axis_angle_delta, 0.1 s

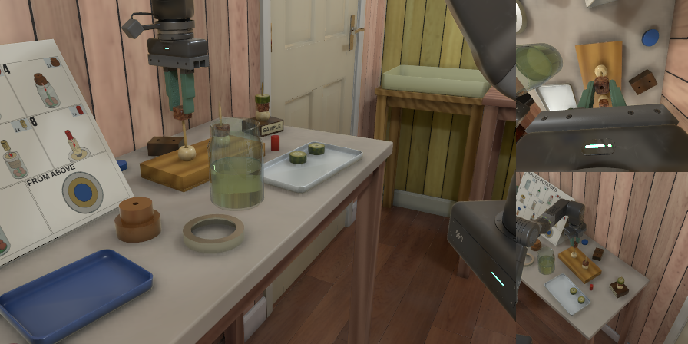R 657 -235 137, 0 0 -100, 75 -66 0, 27. Camera 551 628 340, -4 -93 -37, -100 5 -2

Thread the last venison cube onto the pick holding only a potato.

position: -0.2 0.1 -2.8; rotation: 0.41 0.91 0.03 0.1; gripper: 2.5
